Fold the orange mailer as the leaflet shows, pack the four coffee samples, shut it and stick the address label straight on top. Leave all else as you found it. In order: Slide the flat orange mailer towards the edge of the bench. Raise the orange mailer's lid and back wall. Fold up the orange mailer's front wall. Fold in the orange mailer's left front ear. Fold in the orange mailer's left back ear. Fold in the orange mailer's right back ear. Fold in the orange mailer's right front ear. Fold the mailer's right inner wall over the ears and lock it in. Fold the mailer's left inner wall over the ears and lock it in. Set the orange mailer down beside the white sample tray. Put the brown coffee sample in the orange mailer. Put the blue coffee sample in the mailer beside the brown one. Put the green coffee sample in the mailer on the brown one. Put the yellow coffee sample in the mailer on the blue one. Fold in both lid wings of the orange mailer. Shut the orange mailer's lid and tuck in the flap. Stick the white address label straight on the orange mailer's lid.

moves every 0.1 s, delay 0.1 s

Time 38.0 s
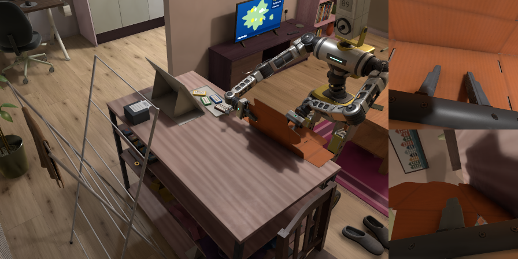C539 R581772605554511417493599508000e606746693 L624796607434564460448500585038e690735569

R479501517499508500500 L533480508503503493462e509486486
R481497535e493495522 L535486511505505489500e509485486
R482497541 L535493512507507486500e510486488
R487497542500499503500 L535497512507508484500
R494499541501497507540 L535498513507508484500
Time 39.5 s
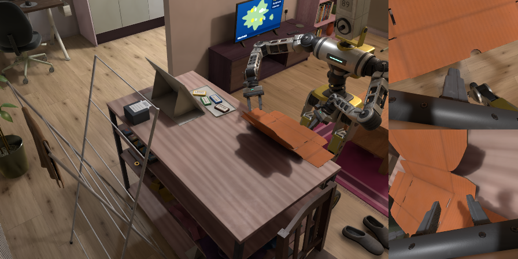C539 R590776634502575433404521521050e606731740 L666804624448585492492504600000e705736559

R529509487514479525500
R529512476519470515500
R529514469522465508500 L500500499
R529514467523463506500
R527516468521465505500
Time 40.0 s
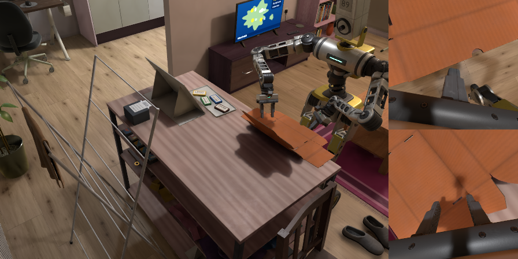C539 R604782623506591459404494473050e600733721 L666804623448585493493504600000e705736559

R525521470518471504500
R520525477513479503500
R512525486506490502500
R505526494
R502528498 L500500501499500500500
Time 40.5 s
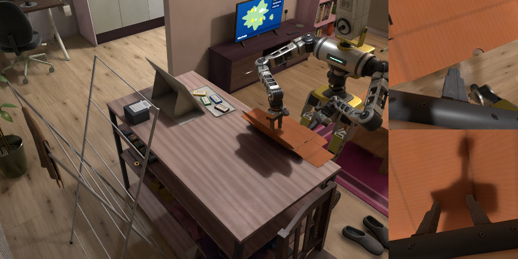C539 R615794611511598486422500438050e602735690 L666804623448585493493504600000e705736559

R500524499 L500500500
R500516500500500500500e502503499
hold
hold
hold
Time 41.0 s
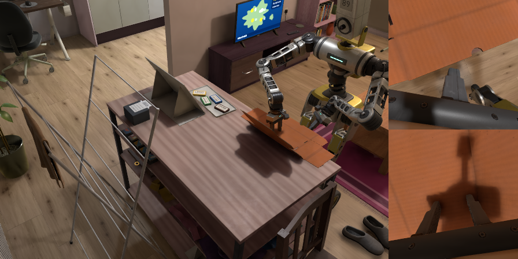C539 R615798610511599486422500438050e603737689 L666804624447585492493505600000e705736559

hold
hold
L497500498
hold
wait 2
L491491493e498487495
